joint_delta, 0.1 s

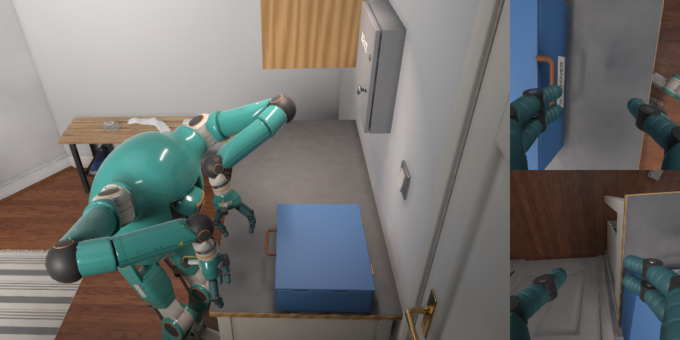R joints 127 90 -94 121 106 -78 -59, 442 -255 204, 13 6 -99, -43 90 0, 60, tips 0 -39 145, 12 38 146, -12 38 146. L joints 131 43 -85 133 -91 79 -35, 341 -2 168, 32 -5 -95, -86 -43 -26, 70, tips 0 44 146, 12 -43 147, -12 -43 146. Torso joints 424. Base. Camera 940 -883 1187, -41 69 -59, 88 48 -4

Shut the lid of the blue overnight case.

done
